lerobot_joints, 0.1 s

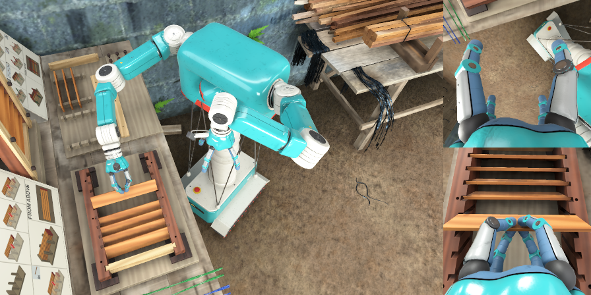R joints 71 35 -60 76 81 -48 125, 620 -35 91, 37 60 -71, 35 -80 -49, 9, tips 0 -11 122, 11 0 123, 0 11 122, -11 0 123. L joints 101 64 -56 99 -66 113 -25, 415 236 343, 0 0 -100, 0 -100 0, 126, tips 0 73 123, 73 0 123, 0 -73 123, -73 0 123. Torso joints 385. Base. Camera 943 583 1253, -49 -32 -81, -61 79 6
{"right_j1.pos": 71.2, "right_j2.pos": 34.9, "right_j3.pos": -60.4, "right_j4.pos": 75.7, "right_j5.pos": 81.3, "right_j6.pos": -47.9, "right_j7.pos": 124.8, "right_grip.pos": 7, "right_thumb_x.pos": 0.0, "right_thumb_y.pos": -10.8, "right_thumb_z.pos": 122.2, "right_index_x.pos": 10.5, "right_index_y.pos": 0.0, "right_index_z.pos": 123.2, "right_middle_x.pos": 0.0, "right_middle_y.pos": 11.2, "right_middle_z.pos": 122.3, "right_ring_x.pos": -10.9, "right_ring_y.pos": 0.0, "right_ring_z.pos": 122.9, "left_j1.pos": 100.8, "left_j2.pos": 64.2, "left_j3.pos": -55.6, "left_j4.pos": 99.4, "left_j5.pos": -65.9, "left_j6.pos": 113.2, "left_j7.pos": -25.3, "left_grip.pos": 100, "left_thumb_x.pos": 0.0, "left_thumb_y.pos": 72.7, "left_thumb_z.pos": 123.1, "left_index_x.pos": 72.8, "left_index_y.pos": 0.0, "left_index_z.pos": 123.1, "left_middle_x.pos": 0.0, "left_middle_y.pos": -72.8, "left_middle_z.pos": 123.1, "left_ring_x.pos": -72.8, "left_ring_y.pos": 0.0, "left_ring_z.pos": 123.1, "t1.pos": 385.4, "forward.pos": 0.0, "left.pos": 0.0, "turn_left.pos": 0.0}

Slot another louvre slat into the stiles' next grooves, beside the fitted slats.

{"right_j1.pos": 71.0, "right_j2.pos": 34.6, "right_j3.pos": -60.4, "right_j4.pos": 75.4, "right_j5.pos": 81.2, "right_j6.pos": -47.7, "right_j7.pos": 124.6, "right_grip.pos": 0, "right_thumb_x.pos": 0.0, "right_thumb_y.pos": -2.9, "right_thumb_z.pos": 117.6, "right_index_x.pos": -3.3, "right_index_y.pos": 0.0, "right_index_z.pos": 115.3, "right_middle_x.pos": 0.0, "right_middle_y.pos": -0.2, "right_middle_z.pos": 115.9, "right_ring_x.pos": 2.9, "right_ring_y.pos": -1.0, "right_ring_z.pos": 115.1, "left_j1.pos": 100.8, "left_j2.pos": 64.2, "left_j3.pos": -55.6, "left_j4.pos": 99.4, "left_j5.pos": -65.9, "left_j6.pos": 113.2, "left_j7.pos": -25.3, "left_grip.pos": 100, "left_thumb_x.pos": 0.0, "left_thumb_y.pos": 72.7, "left_thumb_z.pos": 123.1, "left_index_x.pos": 72.8, "left_index_y.pos": 0.0, "left_index_z.pos": 123.1, "left_middle_x.pos": 0.0, "left_middle_y.pos": -72.8, "left_middle_z.pos": 123.1, "left_ring_x.pos": -72.8, "left_ring_y.pos": 0.0, "left_ring_z.pos": 123.1, "t1.pos": 385.4, "forward.pos": 0.0, "left.pos": 0.0, "turn_left.pos": 0.0}
